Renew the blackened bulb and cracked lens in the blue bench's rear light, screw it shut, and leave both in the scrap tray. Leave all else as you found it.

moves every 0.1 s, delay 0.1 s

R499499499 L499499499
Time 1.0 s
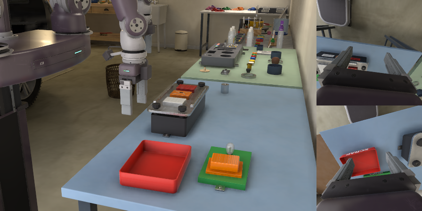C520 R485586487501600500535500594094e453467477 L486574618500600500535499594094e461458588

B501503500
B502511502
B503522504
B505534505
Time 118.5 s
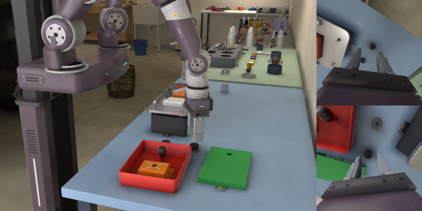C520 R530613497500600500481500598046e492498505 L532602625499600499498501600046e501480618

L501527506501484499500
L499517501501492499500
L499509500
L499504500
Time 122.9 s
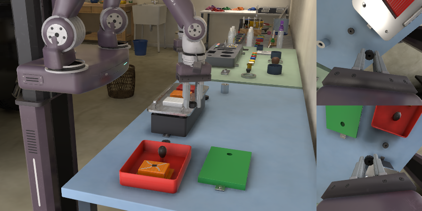C520 R527591504500600499402500481026e480482510 L531591621501600501403501476026e494474614

R490487528501448500500 L489488471500452501500
R490494529501449500500 L489494471500455501500
R491500528501453500500 L490500474499461500500
R492505522501464500500 L492506480499472500500
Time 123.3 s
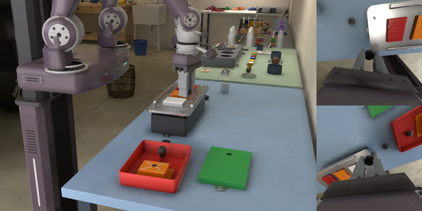C520 R523585517500600500452500412026e475477517 L526585608500600501448501415026e488470608

R494508515501476500500 L495509487500483500500
R497509508500488500500 L497509493500492500500
R498507502 L498506497
R499503500
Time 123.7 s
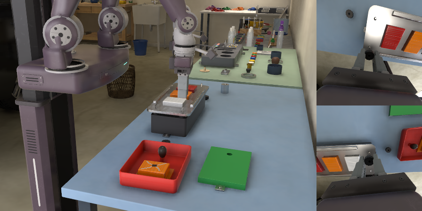C520 R522588523500600500481500402026e476478520 L524588603500600501468500405026e489471605

hold
L499499500
hold
hold
hold
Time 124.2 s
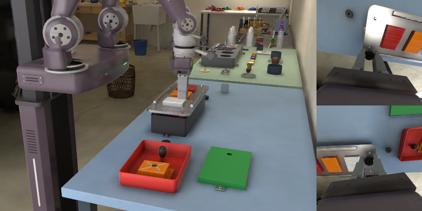C520 R522589523500600500481500402026e476479520 L524589603500600500468500405026e490471605

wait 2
R499503499 L499502500
R499507498 L499506500
R499510499 L499510499
R500511500500501499500 L499512499500501499500
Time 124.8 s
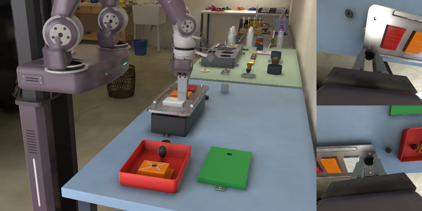C520 R522591523499600500481500402026e477480520 L524591603500600500468500405026e491472605

R499512500500506499500 L499511500500506499500
R499511500500512500500 L499510500500512500500
R499509500500521500500 L499509500500521500500
R499507499500529500500 L499508500499529500500
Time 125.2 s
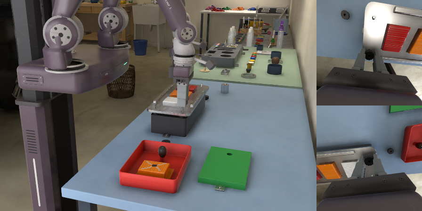C520 R522596523500600500472500404026e480483520 L524596603500600500459500409026e495475605

R499506499500532500500 L499506500499532500500
R499507500500532500500 L499505500500531500500
R500505500499527500500 L499505500500527500500
R500504499499521500500 L499504499500521500500
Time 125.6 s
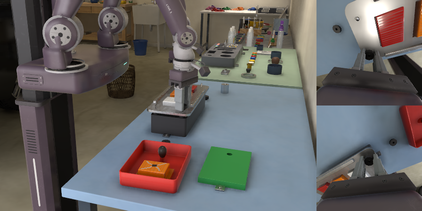C520 R522599523500600500437500423026e482485520 L524599603500600500427500432026e498478605

R500502499500512499500 L500502500500512499500
hold
hold
R499501500500524500500 L499501500500524500500
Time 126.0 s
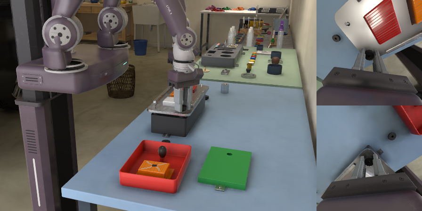C520 R522600523500600500419500442025e482485520 L524600603500600500412500453026e498478605

R499501500500549500500 L499500500500549500500
R499500500500558500500 L499500500500558500500
R500500500500558500500 L499500500500558500500
R500500500500558501500 L499500500500558500500
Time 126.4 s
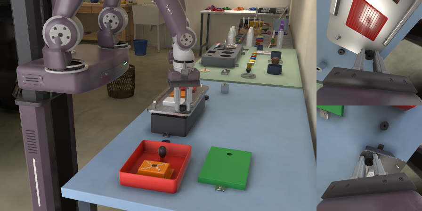C520 R522600523500600500401500485025e482485520 L524600603500600500400500499026e498478605

R500500500500559501500 L500500500500559500500
R501500499500559501500 L500500500500559500500
R501500499500559501500 L500500500500559500500
R501500499499559501500 L500500500500559500500
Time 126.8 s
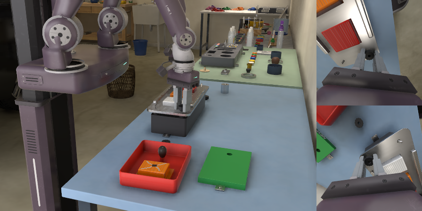C520 R521600523501600500426500567025e482485520 L524600603500600500436500577026e498478604

R501500499500559501500 L500500500500559500500
R501500498500559500500 L500500500500559500500
R501500498500559500500 L500500499500559500500
R501500498499559500500 L500500499500559500500
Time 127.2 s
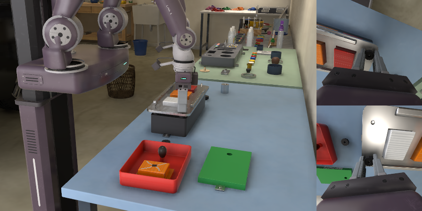C520 R521600523500600500517500599025e482485520 L524600603501600500530500595026e498478604

R501500497499559500500 L500500499500559501500
R501500497500559500500 L500500499500559501500
R501500497499559500500 L500500499499558500500
R500500497499559501500 L499500499499558500500
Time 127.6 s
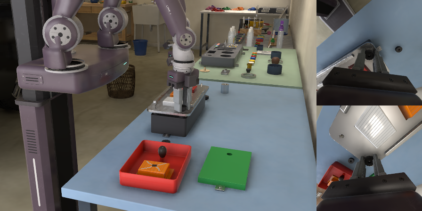C520 R521600523500600500587499549025e482485520 L524600603500600500593500537026e499478604

R500500497499559501500 L499500499500559500500
R500500497499559501500 L499500499500559500500
R499500497499559501500 L499500499500559500500
R499500497499558501500 L499500499500559500500
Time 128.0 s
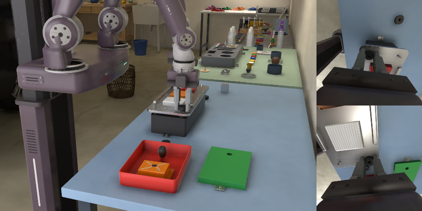C520 R522600523501600500593500463025e482485520 L524600603500600500587499451026e499478604

R499500497499554501500 L499500499500555500500
R499500497499534501500 L499500499500534500500
R498500498500513501513 L499500499500512500512
hold
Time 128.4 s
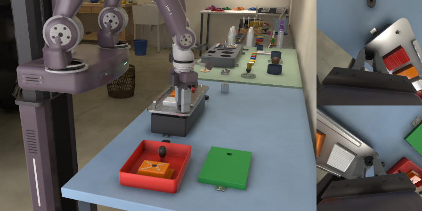C520 R522600523501600500544500410025e482485520 L524600603500600500532500405026e499478604

R499499498500496501500 L499499500500496500500
R500498499500475500500 L500498500500475500500
R499498500500453500500 L499498500500454500500
R498499500500444500500 L499499500501444500500
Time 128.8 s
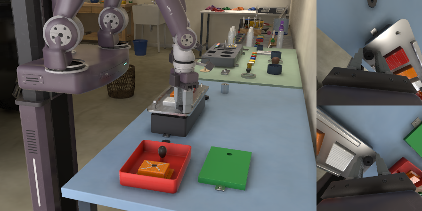C520 R522600522500600500556500417038e482485520 L524600603500600500544500410038e499478605

R499499500500443500500 L499499500501442500500
R499499500500443499500 L499499500500442500500
R499499500501442499500 L499499500500443500500
R499500500501442500500 L499500500500443500500
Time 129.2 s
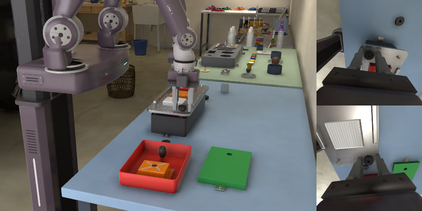C520 R522600523500600500599500488038e482485520 L524600603500600500597500475038e499478605

R499500499500443500500 L499500499500442500500
R499499499500443500500 L499499499501442500500
R499499500501442500500 L499499500501443500500
R499499500501442500500 L498499500500443500500
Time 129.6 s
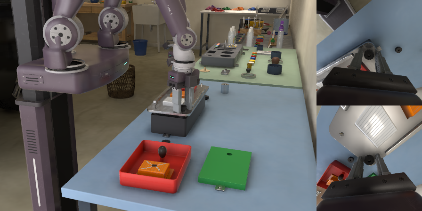C520 R522600522500600500573500568038e482485520 L525600603500600500581500558038e499478604

R499499500500442499500 L498499500500442500500
R499499500500442499500 L499499500500442500500
R499500500500443500500 L499500500500442500500
R499500499500443500500 L499500499500443500500
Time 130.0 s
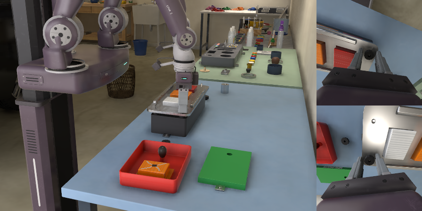C520 R522600523500600500494500600038e482485520 L524600603500600500508500600038e499478604

R499499499501442500500 L499499499500443500500
R499499500501442500500 L499499500500442500500
R499499500500443499500 L499499500500442500500
R499499500500443499500 L499499500500443500500e498501500
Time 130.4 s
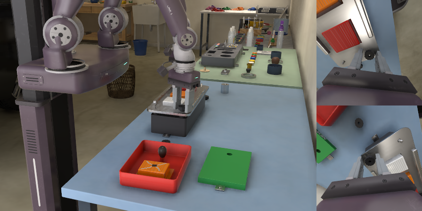C520 R522600522500600500427500568038e482485520 L524600603500600500437500578038e499478605

R499499500500442499500 L499499500501443500500
R499499500500442500500 L499499500501442500500
R499499499501443500500 L499499499500442499500
R499500499501443500500 L499500499500442499500
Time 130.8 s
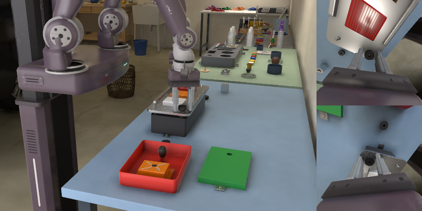C520 R522600523500600500401500488038e482485520 L524600603500600500400500502038e498478604

R499500500500446499500 L499499500500446500500
R499500500500466499500 L499499500500467500500
R499499500500488500462 L499499500500489500462
hold
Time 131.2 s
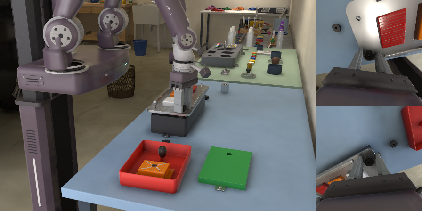C520 R522600523500600500442500418038e482485520 L524600603500600500432500427038e498478605

hold
hold
hold
hold
R498499499500525500500 L499499500500524500500
